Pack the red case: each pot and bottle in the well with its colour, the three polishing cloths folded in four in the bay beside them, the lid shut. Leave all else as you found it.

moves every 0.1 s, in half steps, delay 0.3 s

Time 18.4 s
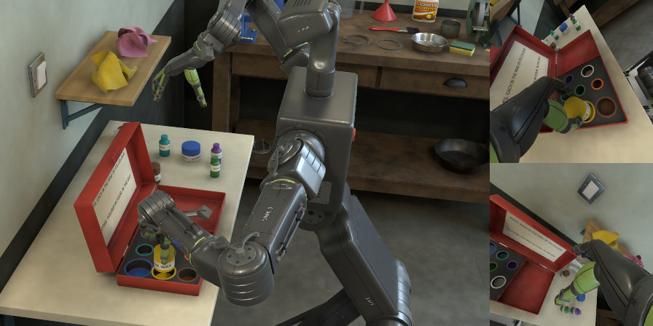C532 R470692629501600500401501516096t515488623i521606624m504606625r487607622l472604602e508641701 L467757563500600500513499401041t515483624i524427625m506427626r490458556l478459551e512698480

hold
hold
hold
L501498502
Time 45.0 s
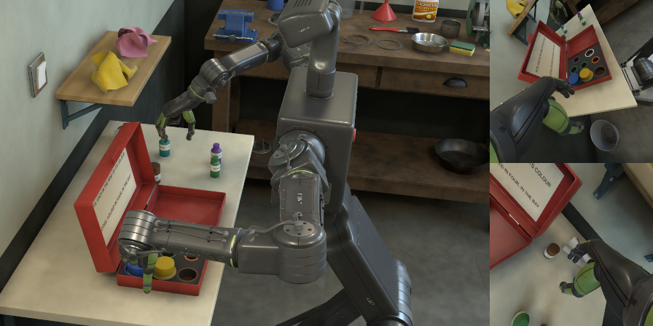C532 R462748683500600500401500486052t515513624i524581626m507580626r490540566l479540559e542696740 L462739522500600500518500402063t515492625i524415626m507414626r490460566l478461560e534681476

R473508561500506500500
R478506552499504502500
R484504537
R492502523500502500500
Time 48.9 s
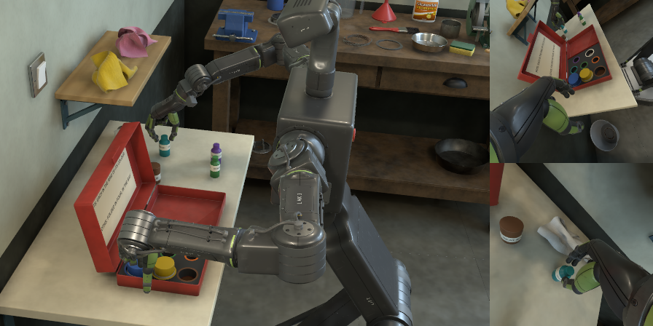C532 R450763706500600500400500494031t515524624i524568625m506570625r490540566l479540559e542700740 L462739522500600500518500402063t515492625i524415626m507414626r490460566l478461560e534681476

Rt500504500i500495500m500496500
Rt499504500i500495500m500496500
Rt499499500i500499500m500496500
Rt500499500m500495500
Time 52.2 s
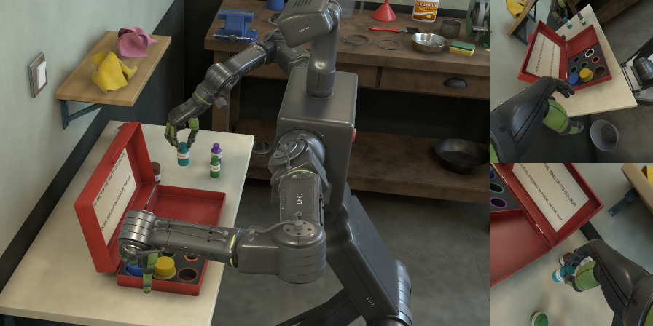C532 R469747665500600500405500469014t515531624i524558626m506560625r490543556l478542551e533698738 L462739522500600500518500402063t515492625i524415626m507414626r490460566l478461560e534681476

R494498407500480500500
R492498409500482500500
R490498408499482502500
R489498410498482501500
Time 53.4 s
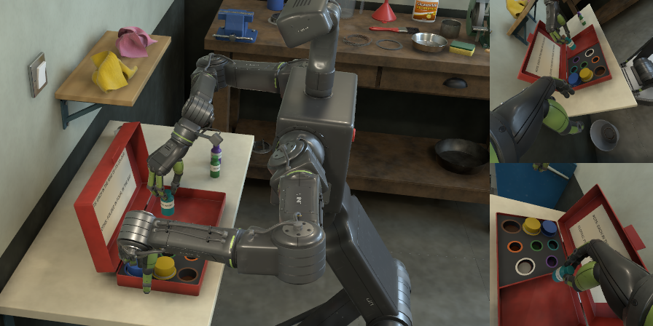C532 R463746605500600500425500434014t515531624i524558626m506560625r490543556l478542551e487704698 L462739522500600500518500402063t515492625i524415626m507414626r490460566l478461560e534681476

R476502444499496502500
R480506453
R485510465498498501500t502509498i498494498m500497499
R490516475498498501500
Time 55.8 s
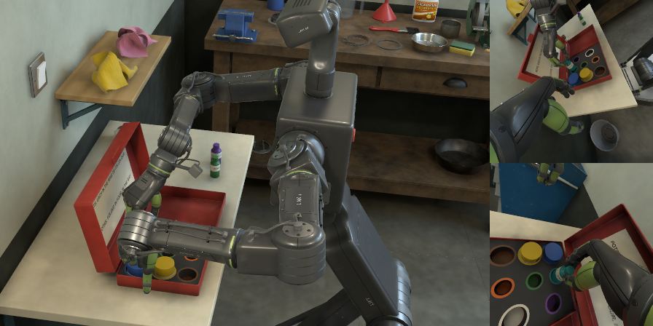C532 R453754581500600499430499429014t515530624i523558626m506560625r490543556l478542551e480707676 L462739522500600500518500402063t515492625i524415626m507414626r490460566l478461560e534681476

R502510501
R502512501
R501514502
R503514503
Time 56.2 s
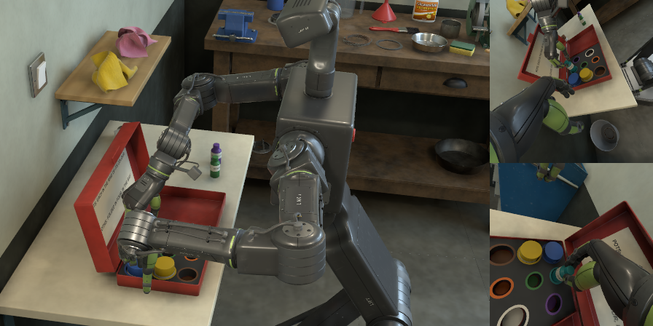C532 R453755581500600499430500429014t515530624i523558626m506560625r490543556l478542551e480708675 L462739522500600500518500402063t515492625i524415626m507414626r490460566l478461560e534681476

R503514503
R502512501
R502510501
R504506501
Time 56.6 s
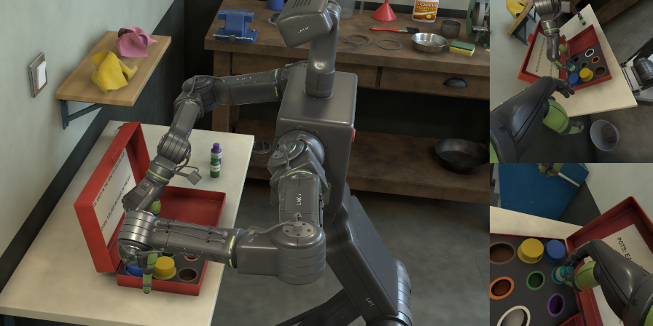C532 R452759581500600499430499429014t515530624i523558626m506560625r490543556l478542551e481710675 L462739522500600500518500402063t515492625i524415626m507414626r490460566l478461560e534681476

R503502503
R501500502
hold
hold
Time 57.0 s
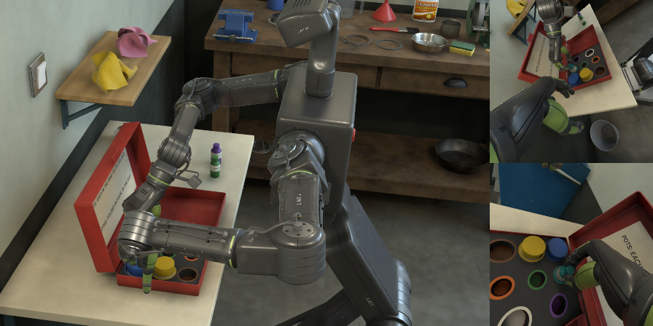C532 R453762581500600499430499429014t515530624i523558626m506560625r490543556l478542551e481711675 L462739522500600500518500402063t515492625i524415626m507414626r490460566l478461560e534681476

hold
Rt500505499i500496499m500499500
Rt499500500i500499500m500499500
Rt500498500i500502500m500502500
Rt501496500i500504500m500504500
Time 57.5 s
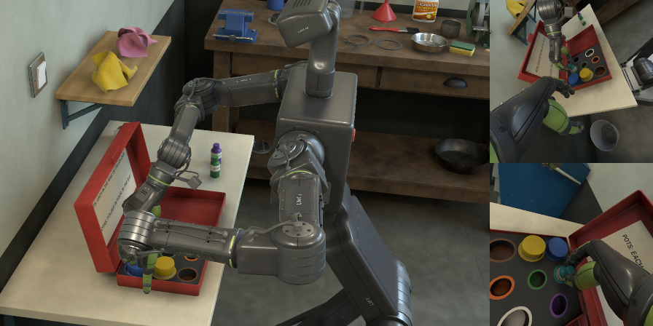C532 R452762581500600499430499429014t515530624i523558626m506560625r490543556l478542551e481711675 L462739522500600500518500402063t515492625i524415626m507414626r490460566l478461560e534681476

Rt501490500i500514500m500511500r500499502l500499501
Rm500510500r500498504l501497503
Rt500496500r500499503l501498505
Rr500499506
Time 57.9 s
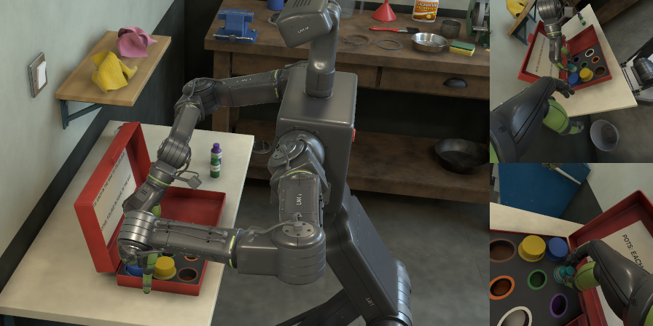C532 R452762581500600499430499429019t514528625i524560626m506562625r490543556l478542551e481711675 L462739522500600500518500402063t515492625i524415626m507414626r490460566l478461560e534681476

Rl500500502
Rt500501500r500499505l500500503
Rr500500502
Ri500499500r500500502
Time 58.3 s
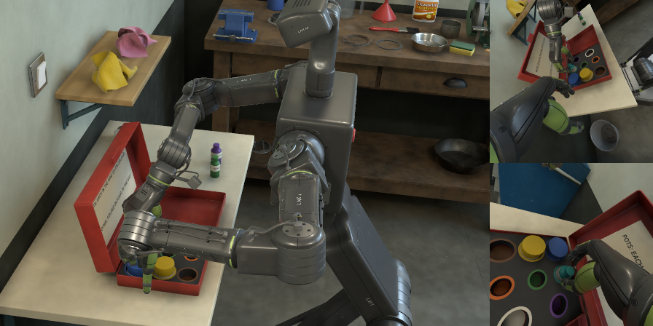C532 R452762581500600499430499429037t515520625i524573626m506572625r490541562l479539556e481711675 L462739522500600500518500402063t515492625i524415626m507414626r490460566l478461560e534681476

Rl500500502
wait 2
R503492503
R503486503t500499500i500501500
R505478505
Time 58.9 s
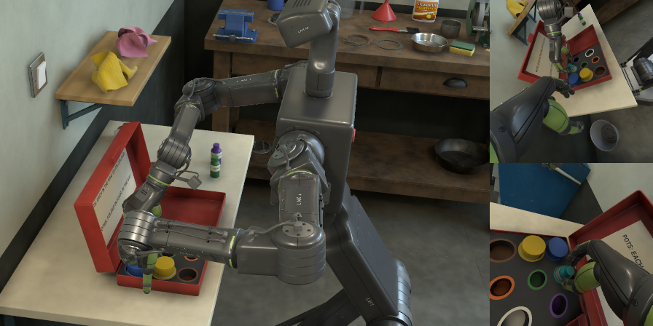C532 R452762581500600499430499429036t515521625i524572626m506572625r490540566l478539559e481711675 L462739522500600500518500402063t515492625i524415626m507414626r490460566l478461560e534681476

R506472508t500498500i500503500m500502501
R513466522500504500500
R519464538500508500500t500497500i500503500m500504500
R529466555500512500500
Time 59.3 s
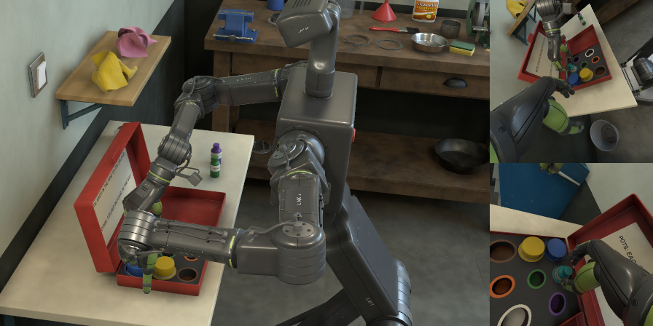C532 R453760581500600499430499429037t515521625i524573626m506572625r490540566l478539560e481710676 L462739522500600500518500402063t515492625i524415626m507414626r490460566l478461560e534681476

R535470570500514500500t500497500i500502500m500503500
R538474581500516500500m500502500e521496562
R539478587501520498500t500497500i500503500m500503500
R534484590501522498500m500502500
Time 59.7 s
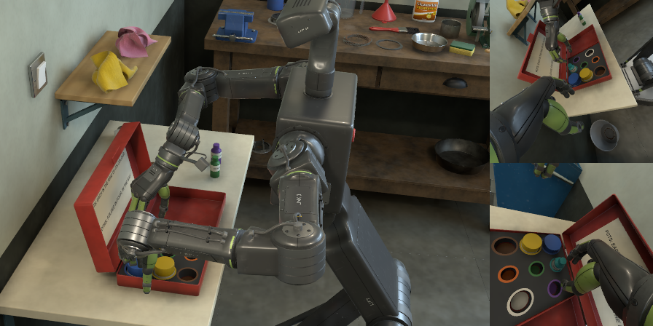C532 R457752590500600499425499434044t515518625i524576626m506576625r490540566l478539560e481706683 L462739522500600500518500402063t515492625i524415626m507414626r490460566l478461560e534681476

R527488590500524500500t500497500i500503500m500502500
R518496594502526501500
R513500597502528499500t500497500i500503500m500503500
R511502598501530498500
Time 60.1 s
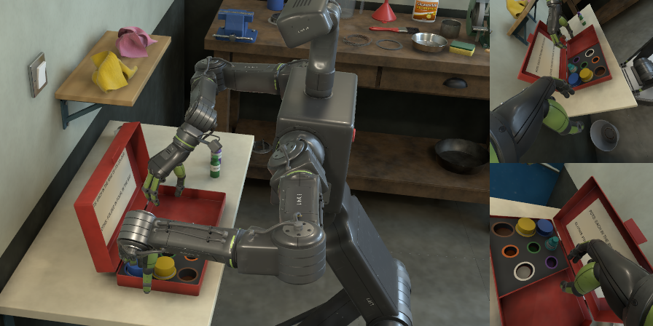C532 R464748609500600499416499445049t515515625i524579626m506579625r490540566l478539560e487705698 L462739522500600500518500402063t515492625i524415626m507414626r490460566l478461560e534681476

R509502598500530500500t500497500i500503500m500503500
R508504600500530500500
R509504598501530498500t500498500m500502500
R507502597500530500500
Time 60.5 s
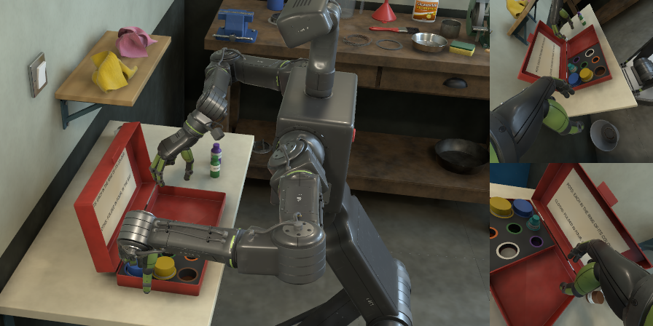C532 R467748629500600499406499465055t515512625i524582626m506582625r490540566l478539560e497704714 L462739522500600500518500402063t515492625i524415626m507414626r490460566l478461560e534681476

R504502594502528501500
R496506584502528501500
R483508570500528500500
R469512554500526500500
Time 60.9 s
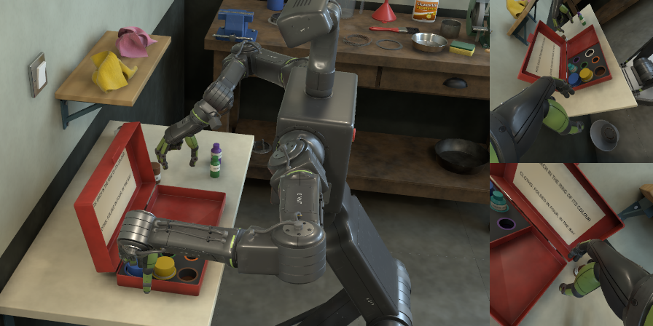C532 R468749650499600499401499486059t514510625i524584626m507584625r490540566l478539560e512703727 L462739522500600500518500402063t515492625i524415626m507414626r490460566l478461560e534681476

R457514538500522500500
R447516527500522500500
R444514522500522500500
R450512517502518501500
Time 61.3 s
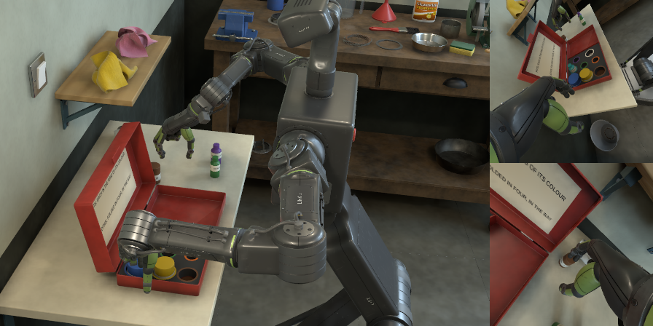C532 R463752664500600500400500506059t514510625i524584626m507584625r490540566l478539560e521703732 L462739522500600500518500402063t515492625i524415626m507414626r490460566l478461560e534681476

R459510514502514501500
R472508511500512500500
R483504510499508502500
R492500506
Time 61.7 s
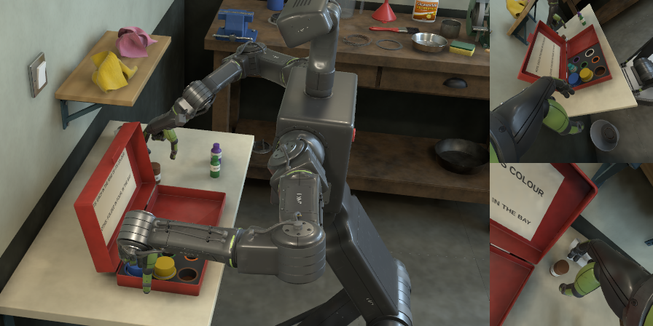C532 R452755667500600500402500519059t514510625i524584626m507584625r490540566l478539560e516705729 L462739522500600500518500402063t515492625i524415626m507414626r490460566l478461560e534681476

hold
R502498501500500500500
hold
Rt501501500m500499500
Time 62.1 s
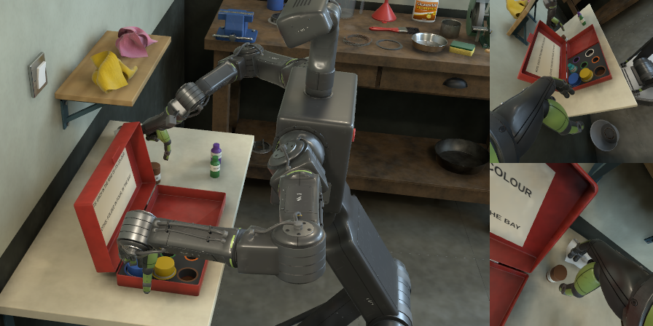C532 R447756669500600500403500525059t514510625i524584626m507584625r490540566l478539560e514705728 L462739522500600500518500402063t515492625i524415626m507414626r490460566l478461560e534681476

R502502501t501500500
R502504501
R502510499
R502516499
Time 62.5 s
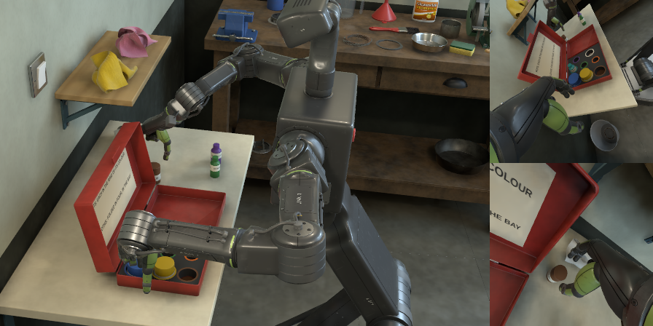C532 R447756669500600500403500525059t515510625i524584626m507584625r490540566l478539560e514706728 L462739522500600500518500402063t515492625i524415626m507414626r490460566l478461560e534681476

R502520499
R502522499
R502522499
R502522499
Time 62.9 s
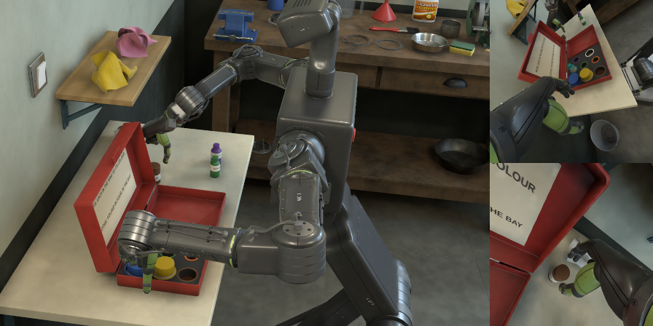C532 R447759668500600500403500525059t515510625i524584626m507583625r490540566l478539560e514707727 L462739522500600500518500402063t515492625i524415626m507414626r490460566l478461560e534681476

R504518501
R504514501
R502508501
R502506501
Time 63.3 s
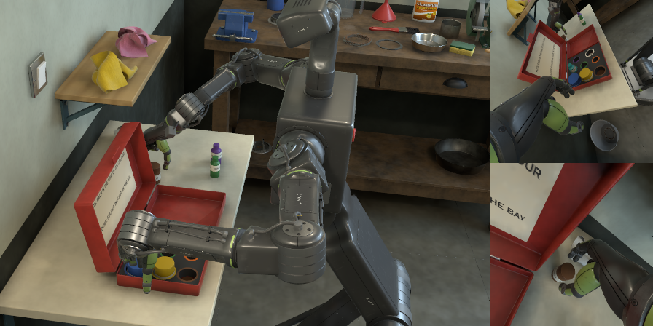C532 R447764668500600500403500525059t515510625i524584626m507583625r490540566l478539560e514709727 L462739522500600500518500402063t515492625i524415626m507414626r490460566l478461560e534681476

hold
hold
hold
Rt500512500i500489500m500488500
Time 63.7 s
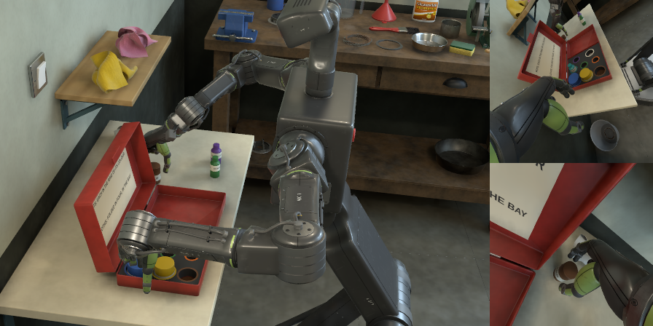C532 R447766668500600500403500525059t515510625i524584626m507583625r490540566l478539560e514710726 L462739522500600500518500402063t515492625i524415626m507414626r490460566l478461560e534681476

hold
Rt500511500i500488500m500488500
Rt500510500i500493500
Rt500498500i500493500m500499500
Rt500503499i499497499m500497499
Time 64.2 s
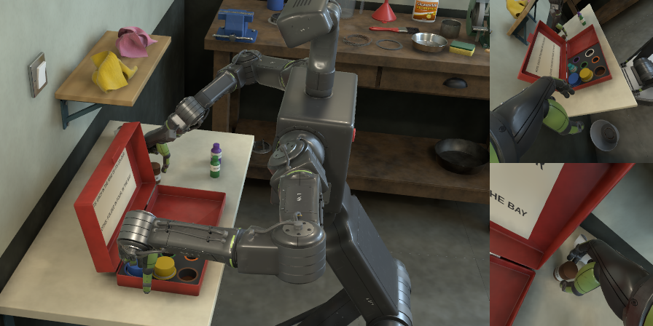C532 R447766668500600500403500525046t515516625i524578626m507577626r490540566l478539560e514710726 L462739522500600500518500402063t515492625i524415626m507414626r490460566l478461560e534681476

Rt501511497i499494498m500494498r500500497l501500498
Rt501519495i499493497m499492497
Rt501519496i499492498r500500497l501501497
Ri499490498m500491497r500500497
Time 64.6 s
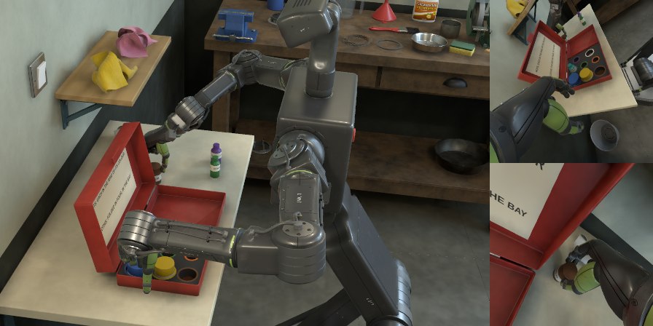C532 R447766668500600500403500525036t515519625i524569626m507570626r490540566l478539560e514710726 L462739522500600500518500402063t515492625i524415626m507414626r490460566l478461560e534681476

Rr500500497l501500498
Rr500500497l500500498
Rt502518496r500500497l500500498
R501494502
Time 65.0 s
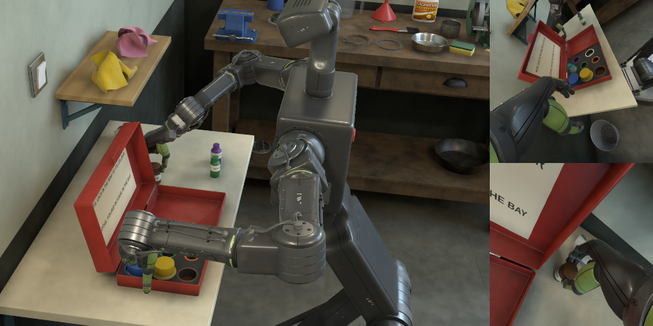C532 R447766668500600500403500525033t515522624i524569625m506570625r490540563l479540556e514710726 L462739522500600500518500402063t515492625i524415626m507414626r490460566l478461560e534681476

R501490502i498491498r500501497l500501498
R503482503
R505472503
R510464503500498500500r499501499l500501498
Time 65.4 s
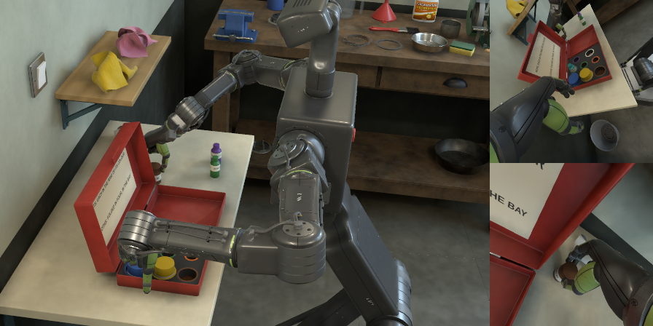C532 R447766668500600500403500525033t515522624i524569626m507570625r490540559l479540554e514710726 L462739522500600500518500402063t515492625i524415626m507414626r490460566l478461560e534681476

R519460499500494500500
R532462496500490500500
R546464492500484500500r500501499
R557470482500476500500
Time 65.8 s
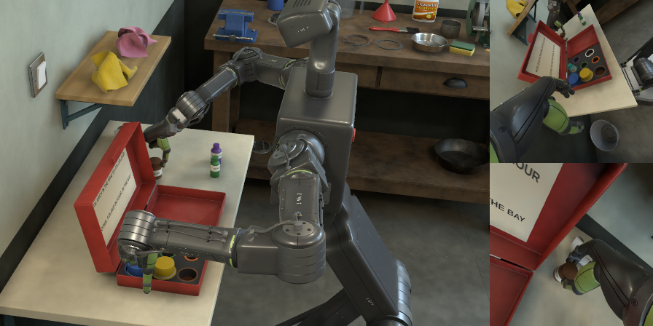C532 R448761668500600500403500524033t515522624i524569626m507570625r490541557l478541552e514708727 L462739522500600500518500402063t515492625i524415626m507414626r490460566l478461560e534681476

R564476472500470500500
R559480458500468500500
R549486443500468500500
R536490427498466499500
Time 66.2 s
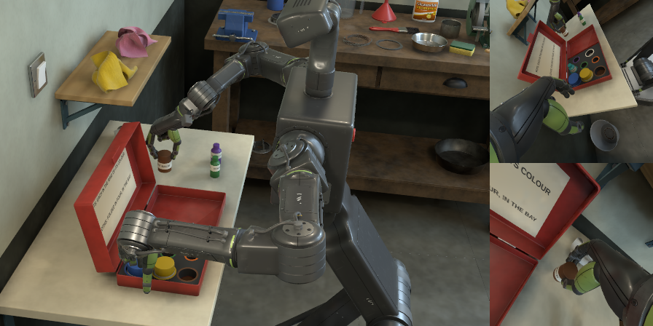C532 R457754666500600500401500513033t515522624i524569626m507570625r490542556l478542551e519704731 L462739522500600500518500402063t515492625i524415626m507414626r490460566l478461560e534681476

R527494416499466498500
R521496408501468498500e433506455
R517496405500468500500e431506448
R517496405498468499500e435506443
